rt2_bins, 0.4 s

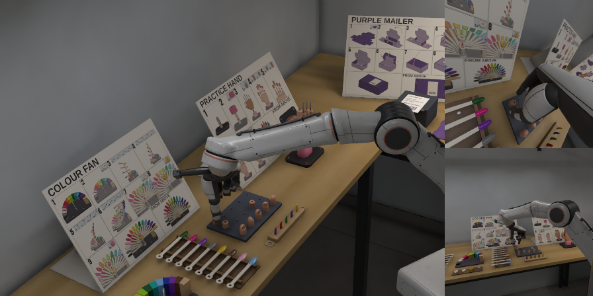R 557 519 63, 0 0 -100, 92 -40 0, 23, tips 21 36 177, 21 98 178, 9 62 105, -14 57 94, -30 55 84. Base. Camera -857 1221 1200, 76 -40 -51, -49 -87 -6

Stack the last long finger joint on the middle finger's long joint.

0 129 128 114 128 130 128 234 128 134 128 129 119 127 128 128 128 128 128 128 128 128 128 128 128 128
